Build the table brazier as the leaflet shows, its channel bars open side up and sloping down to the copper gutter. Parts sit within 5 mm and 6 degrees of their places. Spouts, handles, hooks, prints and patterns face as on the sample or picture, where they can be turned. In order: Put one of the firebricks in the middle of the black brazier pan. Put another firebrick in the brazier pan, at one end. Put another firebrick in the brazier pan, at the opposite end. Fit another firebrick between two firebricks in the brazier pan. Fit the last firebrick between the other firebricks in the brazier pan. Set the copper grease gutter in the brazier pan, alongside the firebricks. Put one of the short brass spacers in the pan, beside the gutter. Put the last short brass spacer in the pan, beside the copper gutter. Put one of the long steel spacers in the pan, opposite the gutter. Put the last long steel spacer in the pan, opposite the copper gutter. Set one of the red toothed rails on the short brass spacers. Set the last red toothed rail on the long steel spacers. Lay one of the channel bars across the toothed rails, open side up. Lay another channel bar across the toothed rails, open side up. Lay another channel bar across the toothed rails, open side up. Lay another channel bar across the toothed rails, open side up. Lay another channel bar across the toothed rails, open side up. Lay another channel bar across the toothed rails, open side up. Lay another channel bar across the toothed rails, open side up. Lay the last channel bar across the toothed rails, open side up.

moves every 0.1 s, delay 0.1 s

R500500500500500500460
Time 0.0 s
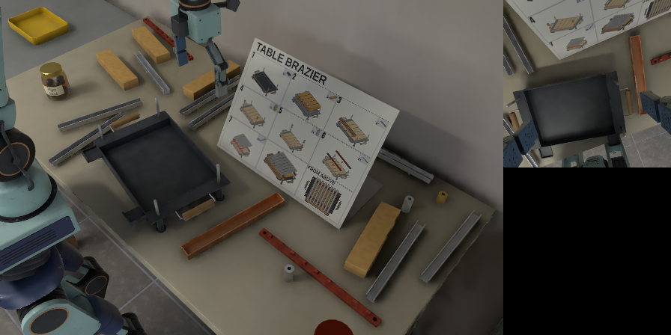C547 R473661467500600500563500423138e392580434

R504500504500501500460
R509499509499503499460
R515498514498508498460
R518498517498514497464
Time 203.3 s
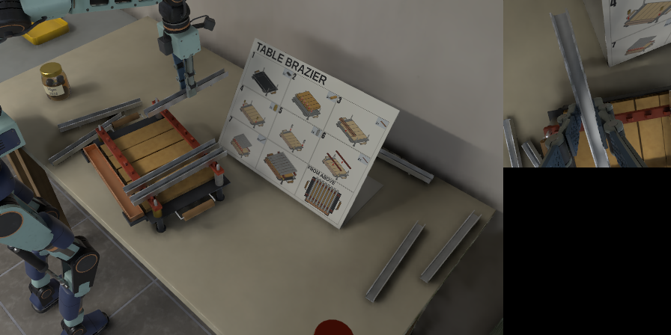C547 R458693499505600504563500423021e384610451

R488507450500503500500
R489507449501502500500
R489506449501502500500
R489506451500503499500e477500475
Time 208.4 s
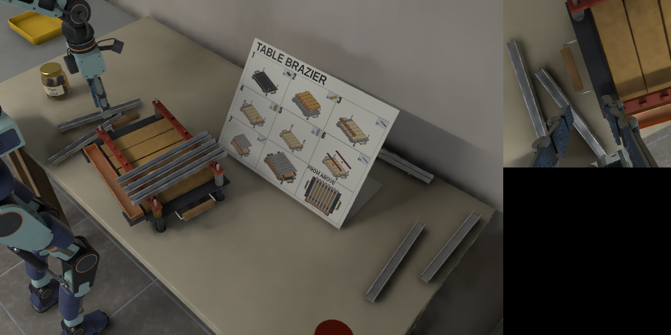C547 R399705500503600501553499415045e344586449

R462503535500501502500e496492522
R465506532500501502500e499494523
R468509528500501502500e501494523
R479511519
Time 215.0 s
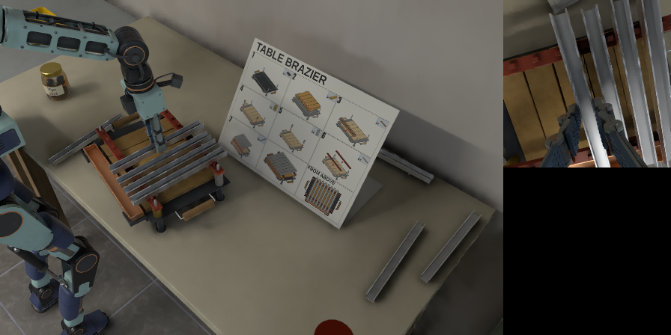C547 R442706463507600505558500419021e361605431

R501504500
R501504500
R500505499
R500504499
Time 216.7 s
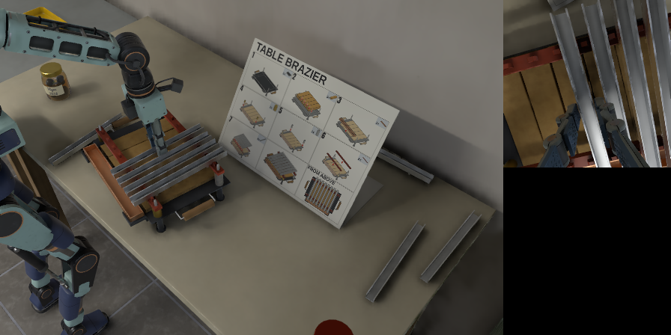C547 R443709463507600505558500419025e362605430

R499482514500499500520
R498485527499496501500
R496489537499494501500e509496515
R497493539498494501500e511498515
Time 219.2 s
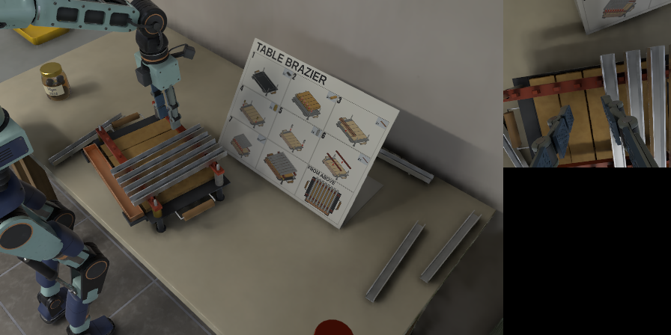C547 R449699479504600503567500426045e375601434

B499478500
B500477500
B500475501
B500474501
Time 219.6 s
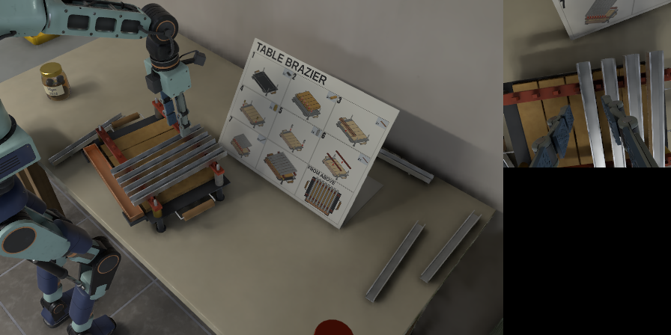C547 R456699472504600503567500426045e381601427

B500472500
B500471500
B500470500
B500469500
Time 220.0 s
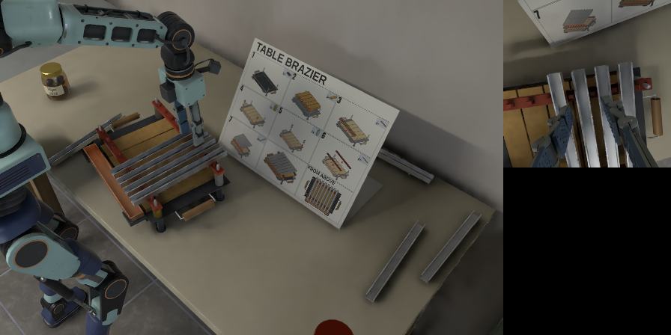C547 R465699464504600503567500426045e390601419

B499468500
B499466500
B500465500
B500464500
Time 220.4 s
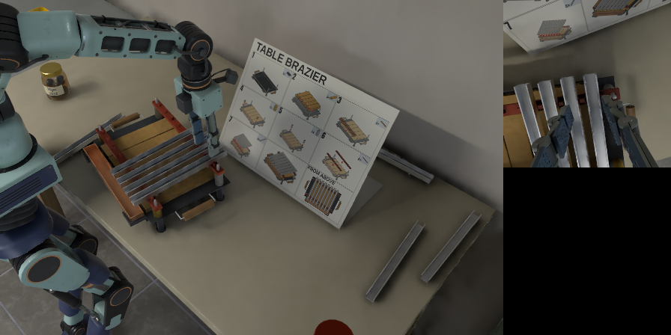C547 R476699454504600503567500426045e400601410

B500464500
B500463501
B500462501
B499462500
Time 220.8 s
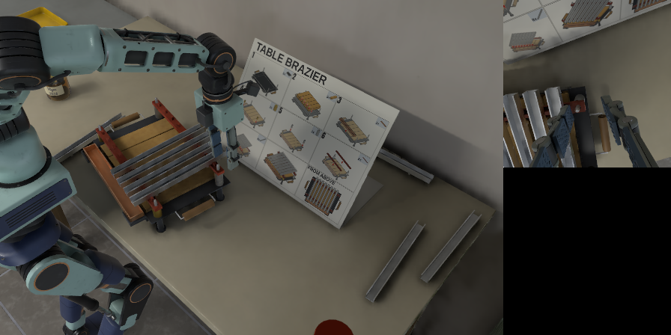C547 R488699443504600503567500426045e412601399

B499461500
B500461500
B500460500
B500460500
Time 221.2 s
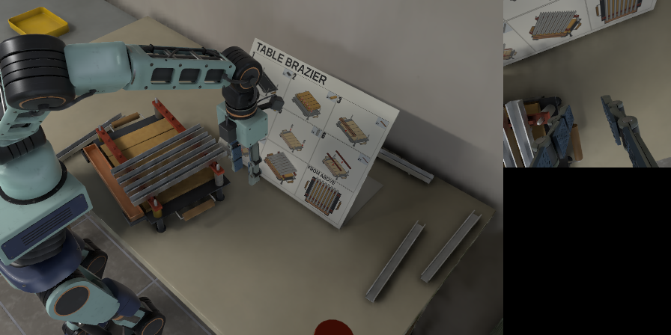C547 R500699431504600503567500426045e425601387

B499459500
B499459500
B500459501
B500459501
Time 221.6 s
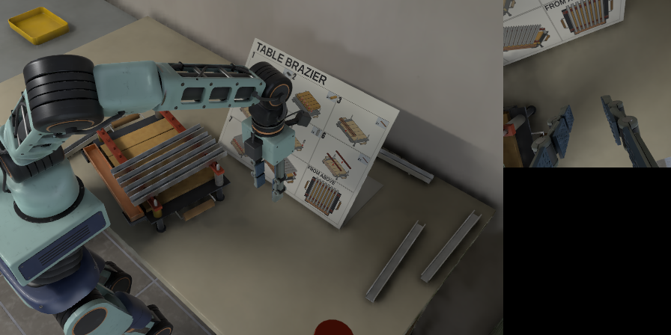C547 R511699420504600503567500426045e437601375

B500460500
B500459500
B500460500
B499460500
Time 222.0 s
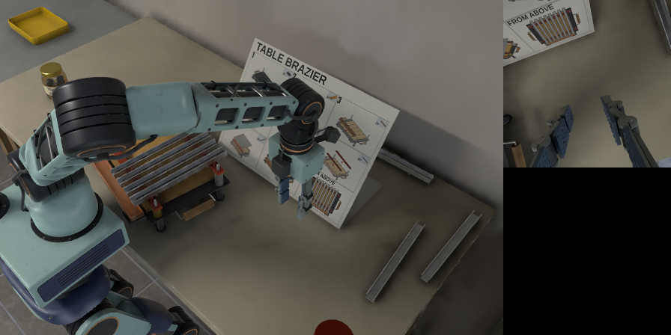C547 R526699407504600503567500426045e450601363

B499461500
B500462500
B500462500
B500462501
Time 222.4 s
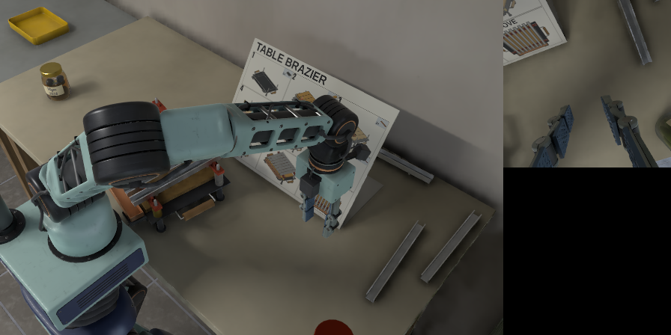C547 R538699395504600503567500426045e463601351

B500463501
B500464500
R500500500 B499466500
B499466500
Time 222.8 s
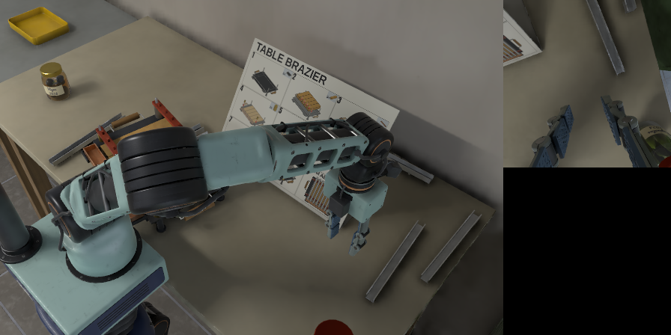C547 R550699384504600503567500426045e475601340

B500467500
B500469500
B500469500
B500471500
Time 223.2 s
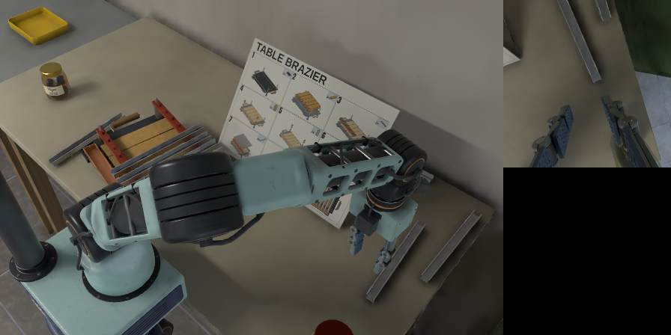C547 R560699375504600503567500426045e486601330

B500472500
B499473501
B499475501
B500476500
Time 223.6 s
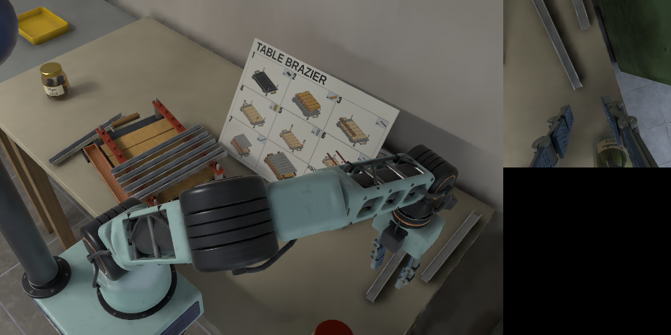C547 R569699366504600503567500426045e495601321

B500478500
B500479500
B500481500
B500483500
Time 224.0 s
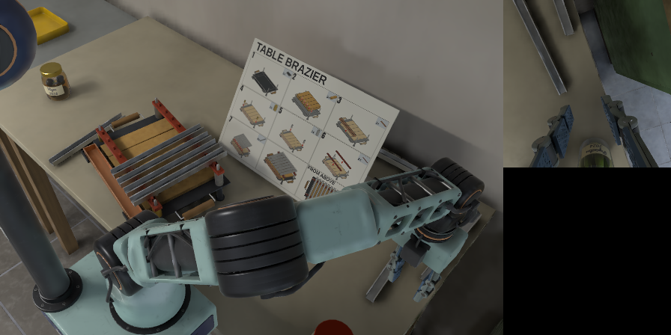C547 R576699360504600503567500426045e502601314

B500484500
B500486500
B500488500
B500490500
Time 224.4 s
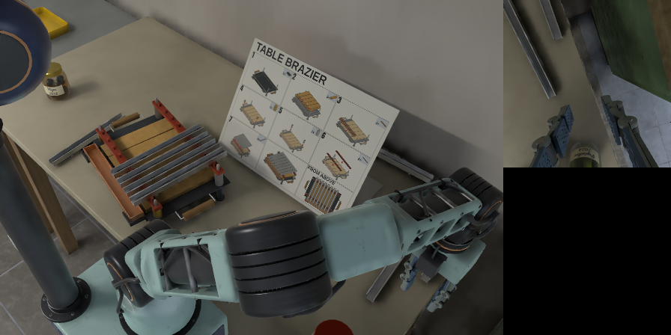C547 R581699356504600503567500426045e507601310

B500492500
B500493500
B500495500
B500497500
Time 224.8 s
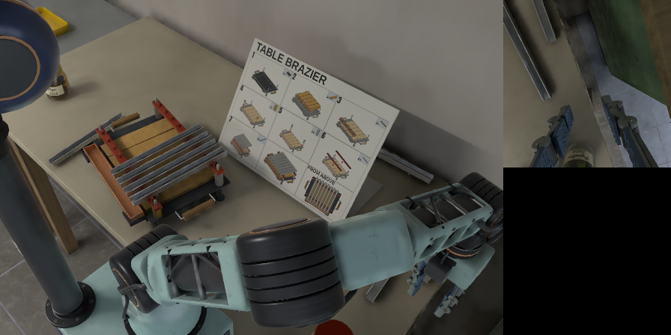C547 R584699353504600503567500426045e510601307

hold
hold
R499504505
R498509512500499500500
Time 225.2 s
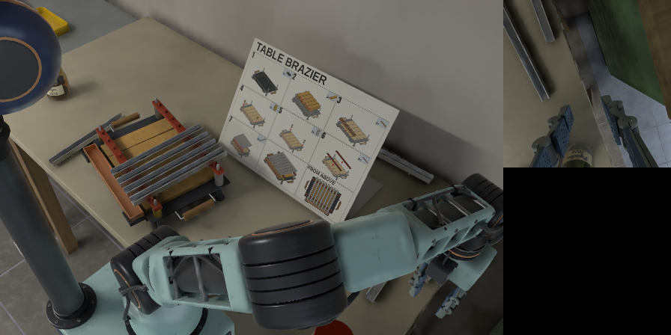C547 R584699353504600503567500426045e510601307

R497515521499498501500
R496519528499496501500
R495523534499495501500
R494526537499494501500
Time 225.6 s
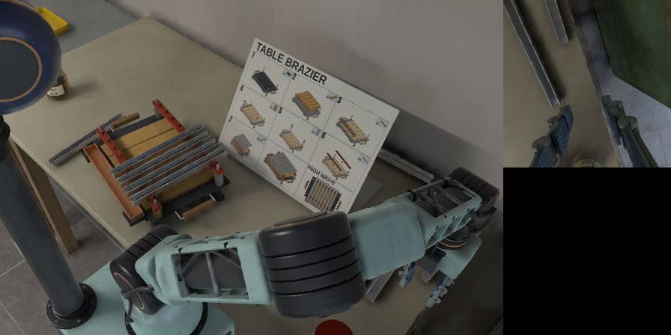C547 R582706363503600502571500429045e515603310

R493527538499494501500e525514519
R493527537499494501500e525516519
R495527532499495501500e523516519
R496525527499497501500e519515518
